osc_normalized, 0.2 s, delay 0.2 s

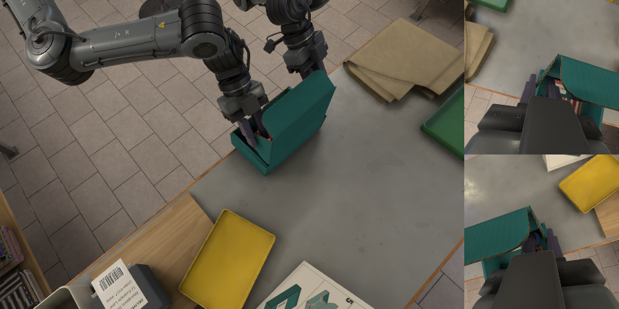R 691 -71 153, 60 -8 -80, -13 -99 0, 24. L 690 139 154, 59 8 -80, 13 -99 0, 24. Base. Camera 901 -282 722, -35 22 -91, 65 76 -6

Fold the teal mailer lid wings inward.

[-0.003, 0.003, 0.000, 0.000, 0.000, 0.000, 1.00, -0.005, -0.003, 0.004, -0.005, 0.006, -0.001, 1.00, 0.000, 0.000, 0.000]
